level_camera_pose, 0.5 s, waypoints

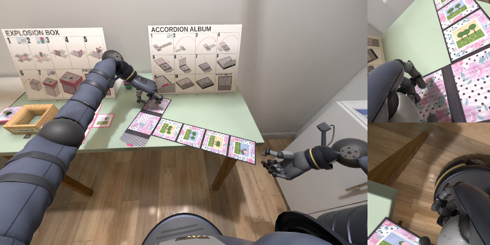R 278 479 234, -90 31 30, 29 95 -10, 27, tips 16 18 106, 16 76 107, 6 44 74, -10 40 66, -22 39 60. L -151 445 486, 3 100 0, -100 3 9, 27, tips 16 -18 107, 16 -76 107, 6 -44 74, -10 -40 67, -22 -39 60. Head -10 50. Camera 468, 0 76 65, 100 0 0
R570620308410531530529595490027t500500500i500500500m500500500r500500500l500500500 L462611371503600500400503509027t500500500i500500500m500500500r500500500l500500500 E500500

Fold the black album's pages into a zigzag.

R559619312407523530522597492017t501505500i501490500m501500500l500500499 L461619372503600500400503509027i500500501m500500499
